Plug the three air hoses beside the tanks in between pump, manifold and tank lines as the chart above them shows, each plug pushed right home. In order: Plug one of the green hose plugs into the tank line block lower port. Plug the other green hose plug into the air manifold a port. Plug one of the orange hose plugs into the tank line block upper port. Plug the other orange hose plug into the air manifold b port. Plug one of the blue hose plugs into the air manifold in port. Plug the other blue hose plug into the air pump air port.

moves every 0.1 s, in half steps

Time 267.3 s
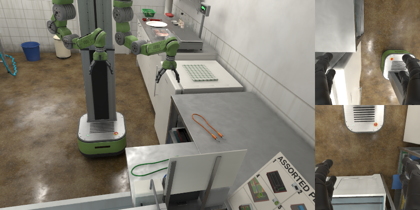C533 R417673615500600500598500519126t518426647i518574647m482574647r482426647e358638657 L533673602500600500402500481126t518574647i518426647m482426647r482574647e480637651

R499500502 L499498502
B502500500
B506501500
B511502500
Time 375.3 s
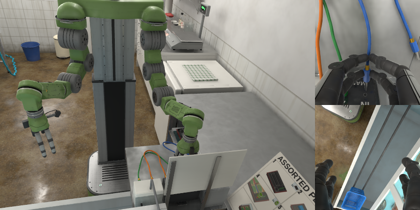C533 R391673435500600501561500421126t518426647i518574647m482574647r482426647e401638506 L546690430501600497597500524000t519509645i518495645m482488646r482511646e520646502

hold
hold
hold
L500500494502500499500i500543463
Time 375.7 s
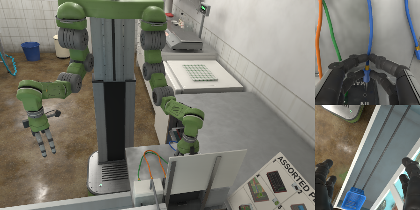C533 R391673435500600501561500421126t518426647i518574647m482574647r482426647e401638506 L546690430501600497597500524000t519509645i518495645m482488646r482511646e520646503

L503500487
L502500485
L502498485
L504498483
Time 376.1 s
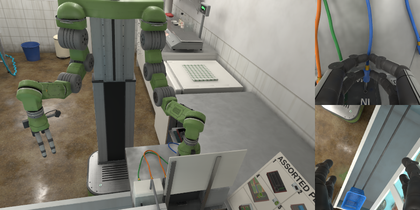C533 R391673435500600501561500421126t518426647i518574647m482574647r482426647e401638506 L547691426501600498597500524000t519509645i518495645m482488646r482511646e520644499

L504498483
L503498481
L505498478
L505498478
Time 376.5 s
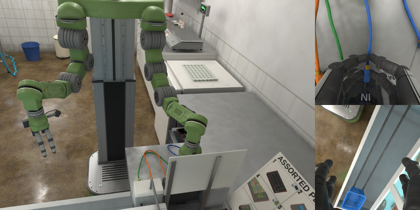C533 R391673435500600500561500421126t518426647i518574647m482574647r482426647e401638506 L548691422500600498597500524000t519509645i518495645m482488646r482511646e522642495

L507496471m500548462
L507500471
L507496471
L508498469
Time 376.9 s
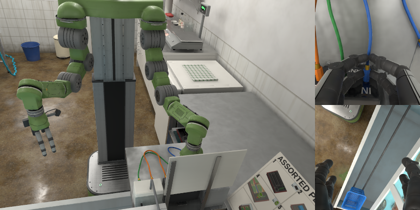C533 R390673436500600500561500421126t518426647i518574647m482574647r482426647e401638506 L549691418500600498597500524000t519509645i518495645m482488646r482511646e523638491

L506500476
Lr500452461
hold
L504498491
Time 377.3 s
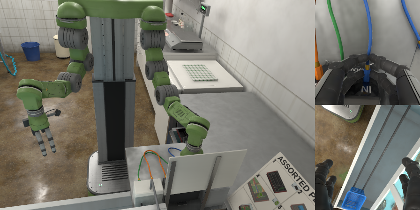C533 R391673436500600500561500421126t518426647i518574647m482574647r482426647e401638506 L549691418500600498597500524000t519509645i518495645m482488646r482511646e523637490

L501498498
L501498502
L500498506
L500498506
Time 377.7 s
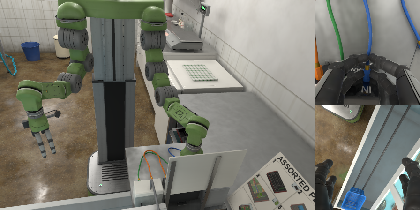C533 R391673435500600501561500421126t518426647i518574647m482574647r482426647e401638506 L549691418501600498597500524000t519509645i518495645m482488646r482511646e522639492

hold
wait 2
Li500542464m500547463
L499498502t500478486i500531477m500536476r500464475
Lt500499497i500503496m500510494r500491494
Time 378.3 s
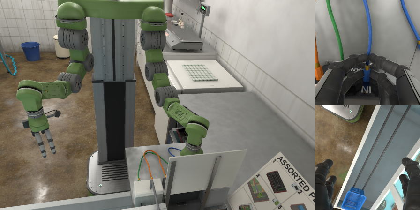C533 R391673435500600501561500421126t518426647i518574647m482574647r482426647e401638506 L549691418501600498597500524000t519509645i518495645m482488646r482511646e522639492

L499494504t500516501i500481501m500488500r500514500
L501478510t500519501i500477502m500484500r500517500
L509458518500498500500t500517502i500477502m500483501r500518501
L531456533500484500500t500506501i500490501m500491501r500509501
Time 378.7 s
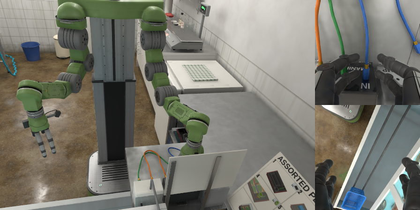C533 R391673435500600501561500421126t518426647i518574647m482574647r482426647e401638506 L549686420501600497597500524037t519527646i518474646m482474646r482526646e523639493

L556468548502466501500i500498501m500498501r500502501
L572490547502450501500t500499500r500499500
L579512543502444501500i500501500
L578522540502444501500m500501500r500499500
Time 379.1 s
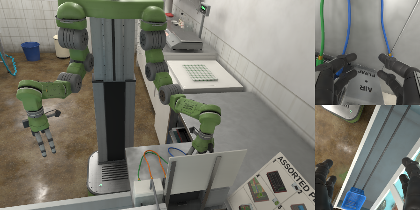C533 R391673435500600501561500421126t518426647i518574647m482574647r482426647e401638506 L564684429500600499584500554040t519528647i518472647m482472647r482528647e529639497

L571522535502448501500
L557520531502460501500
L543514524502474499500
L522506515499486498500
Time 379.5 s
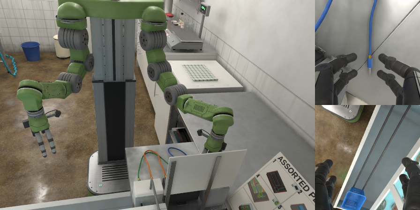C533 R391673435500600501561500421126t518426647i518574647m482574647r482426647e401638506 L577688436499600501564500577039t519528646i518472646m482472647r482528647e535640499

L505500505
hold
hold
hold
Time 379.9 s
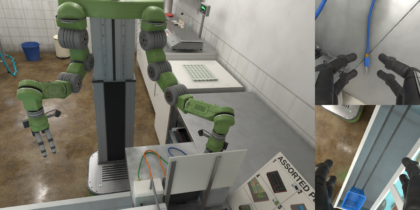C533 R391673435500600501561500421126t518426647i518574647m482574647r482426647e401638506 L578689436500600500562500578039t519528646i518472646m482472647r482528647e536640499

L499498502
L499506502t500495500i500505500m500506500r500495500
L497520505
L495536505t500495500i500505500m500506500r500495500
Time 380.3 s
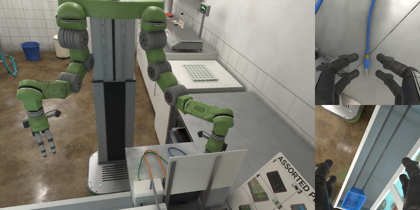C533 R391673435500600501561500421126t518426647i518574647m482574647r482426647e401638506 L577692436500600500562500578031t519523646i518476646m482477647r482524647e535641500

L495554503500502500500t500495500i500505500m500506500r500495500
L496554501t500495500i500505500m500506500r500495500
L497540503t500495500i500505500m500506500r500495500
L499520502t500495500i500505500m500506500r500495500
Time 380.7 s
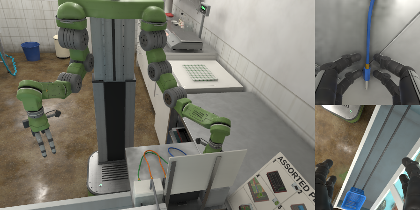C533 R391673435500600501561500421126t518426647i518574647m482574647r482426647e401638506 L577702436500600500563500578020t519517646i518482646m482484647r482518647e534645501

L499506502t500495500i500505500m500506500r500495500
Lt500495500i500505500m500506500r500495500
Lt500495500i500505500m500501500r500495500
Li500505500r500499499
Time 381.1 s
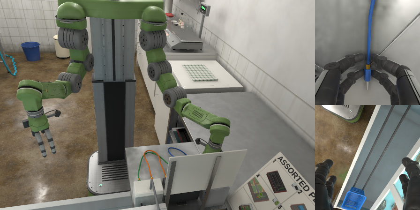C533 R391673435500600501561500421126t518426647i518574647m482574647r482426647e401638506 L577702436500600500563500578007t519511646i518488647m482486647r482515647e534645501

Lt500492497i500512495m500515494r500486494
Lt500483491i500524487m500529485r500472486
Lt500483490i500525485m500532483r500470484
Lt500484491i500523487m500530484r500471485
Lt500483491i500525486m500532483r500470484
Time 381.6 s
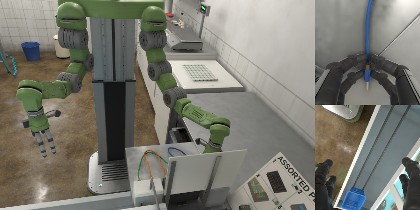C533 R391673435500600501561500421126t518426647i518574647m482574647r482426647e401638506 L577702436500600500563500578000t519508645i518492645m482488647r482512646e534645501

Lt499481490i500527484m500534481r500468482
hold
L499494502
L499484502t500482490i500525485m500533482r500469483
L501470502t500483491i500525486m500532482r500470484
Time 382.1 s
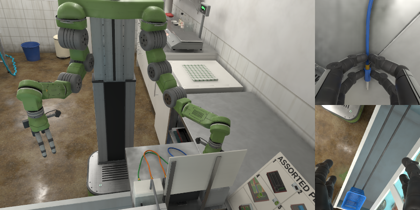C533 R391673435500600501561500421126t518426647i518574647m482574647r482426647e401638506 L577700436500600500563500578000t519508645i518492645m482488647r482512646e534645501

L501456502i500524486m500531483
L499450502t500484491i500523487r500471485
L498454501m500530484r500472485
L498470501t500485492r500472486
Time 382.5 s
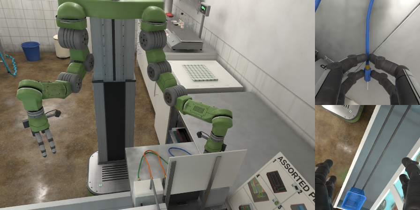C533 R391673435500600501561500421126t518426647i518574647m482574647r482426647e401638506 L577691436500600500563500578000t519508645i518492645m482488647r482513646e535642500

L500486500i500522488
L501496502
Lm500529484
Lm500529485
L497496503500502500500t499481489i500528483m500535479r500466481
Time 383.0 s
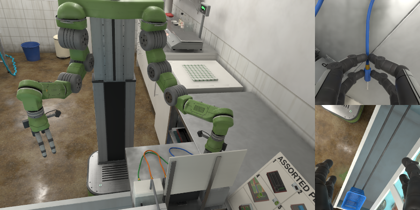C533 R391673435500600501561500421126t518426647i518574647m482574647r482426647e401638506 L577691436500600500563500578000t519508645i518492645m482488647r482513646e535642500

L491496506500512500500t499471480i500540468m500547463r500454465
L486498510499526498500t499469478i500542465m500549460r500452462
L480498509499538498500t499469477i500542464m500549459r500452461
L477498506498546499500m500549459
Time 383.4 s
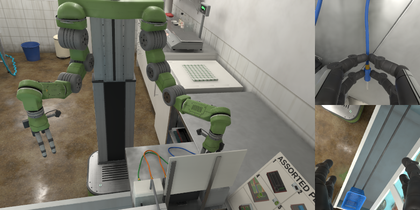C533 R391673435500600501561500421126t518426647i518574647m482574647r482426647e401638506 L574690438501600500575500566000t519507645i518493645m482489647r482512646e533643502

L476498502498550499500
L477498498498552499500i500542465
L476498496498552499500
L477498491498546499500
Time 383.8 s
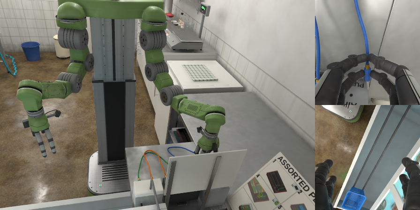C533 R391673435500600501561500421126t518426647i518574647m482574647r482426647e401638506 L570690437501600497595500533000t519507645i518493644m482489647r482512646e530644503

L476498488498530501500
L478498485500516500500
L485498491500508500500
hold
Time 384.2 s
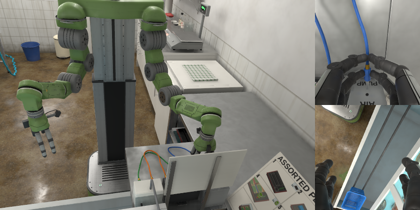C533 R391673435500600501561500421126t518426647i518574647m482574647r482426647e401638506 L565690434501600497599500517000t519507645i518493644m482489647r482512646e528644502

hold
L501498502
L502500493498498501500
L502502485
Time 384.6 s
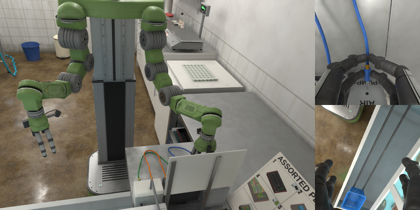C533 R391673435500600501561500421126t518426647i518574647m482574647r482426647e401638506 L566690433501600496598500518000t519507644i518493644m482489647r482512646e528644502

L502500483
L504498483
L504498483
L504498483
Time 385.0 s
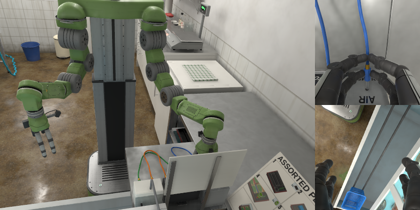C533 R391673435500600501561500421126t518426647i518574647m482574647r482426647e401638506 L567691428500600496598500518000t519506644i518494644m482489647r482512646e530642498

L503496481
L503498479t500471479
L502498477
L505496472
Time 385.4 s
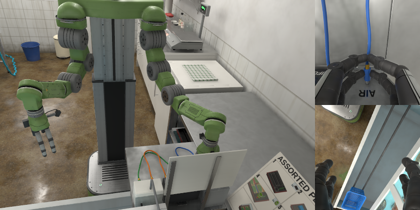C533 R391673436500600500561500421126t518426647i518574647m482574647r482426647e401638506 L567691424500600496598500518000t519505644i518494644m482489647r482511646e531639495

L506500474
L507498471r500453462
L507498469498500499500
L506500476
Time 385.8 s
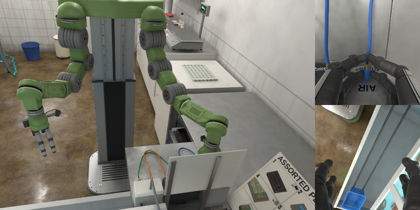C533 R391673435500600500561500421126t518426647i518574647m482574647r482426647e401638506 L568691421500600497598501518000t519505643i518494644m482488647r482511646e533635491

hold
hold
L502500491
L501498498
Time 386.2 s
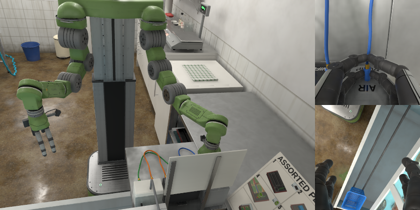C533 R391673436500600500561500421126t518426647i518574647m482574647r482426647e401638506 L568690422500600496598500518000t519505643i518494644m482488647r482511646e532635491

L499498504
L498500507
L498500507
hold
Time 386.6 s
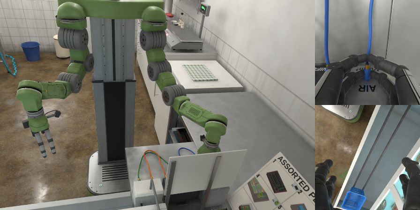C533 R391673435500600501561500421126t518426647i518574647m482574647r482426647e401638506 L568690422501600495598500518000t519505643i518494644m482489647r482511646e532637493

hold
hold
L499500504t499472480i500540466m500549460r500453463
L499498502t499482488i500529478m500538474r500464476
Lt500504499i500503496m500510493r500491494
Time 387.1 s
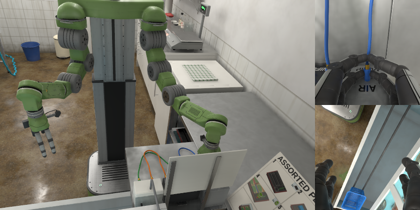C533 R391673435500600501561500421126t518426647i518574647m482574647r482426647e401638506 L568690422501600496598500518000t519506643i518494644m482488647r482512646e532637493

L501496502t500520503i500481502m500487500r500513501
L500478508t500523504i500477503m500483500r500517501
L498456515t500519503i500476503m500482501r500518501
L492440531t500506501i500490501m500491501r500509501
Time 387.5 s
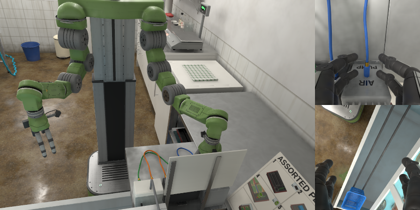C533 R391673435500600501561500421126t518426647i518574647m482574647r482426647e401638506 L568685424501600495598500518041t519529647i518472647m482472647r482528647e532636494

L488432549i500498500m500498500r500502500
L485428564t500498500m500501500r500498500
L486432572
L485442576i500501500m500501500
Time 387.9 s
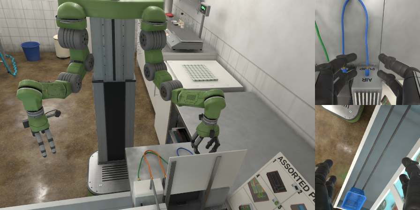C533 R391673435500600501561500421126t518426647i518574647m482574647r482426647e401638506 L565670437501600494598500518040t519528647i518472647m482472647r482528647e529636502

L486452572
L488464559
L491474544
L494486526
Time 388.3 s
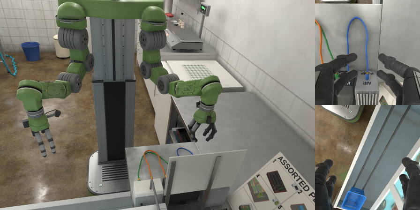C533 R391673435500600501561500421126t518426647i518574647m482574647r482426647e401638506 L563663448501600495598500518039t519527647i518472647m482472647r482528647e525632511

hold
hold
hold
hold
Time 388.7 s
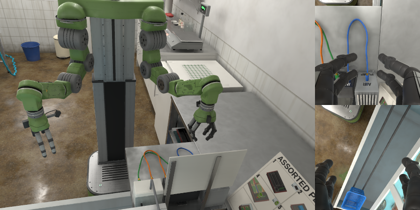C533 R391673435500600501561500421126t518426647i518574647m482574647r482426647e401638506 L563663449501600496598500518039t519527647i518472647m482472647r482528647e525631512

hold
hold
hold
hold
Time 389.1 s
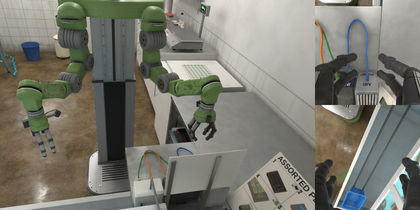C533 R391673435500600501561500421126t518426647i518574647m482574647r482426647e401638506 L563663449501600496598500518039t519527647i518472647m482472647r482528647e525631512

hold
hold
hold
hold
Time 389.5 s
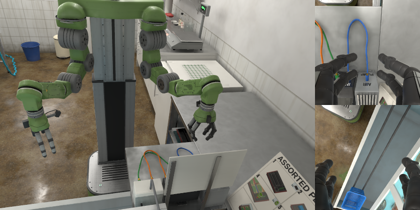C533 R391673435500600501561500421126t518426647i518574647m482574647r482426647e401638506 L563663449501600496598500518039t519527647i518472647m482472647r482528647e525631512

done
